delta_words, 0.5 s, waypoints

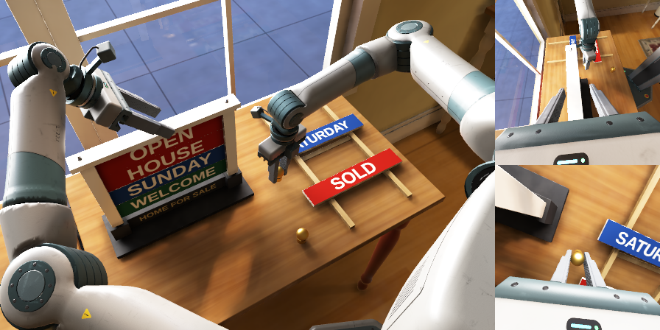R 72 903 661, -3 100 3, 74 1 68, 30. L -193 602 581, 55 78 31, 51 -2 -86, 62. Base. Camera 951, -1 79 61, 100 2 0

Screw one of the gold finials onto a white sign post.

R right 21 up 102 near 18 tipaway 6 ccw 37 tipleft 12 close 10 L right 114 up 2 near 83 tipnear 12 ccw 17 tipleft 8 open 3 B500500500
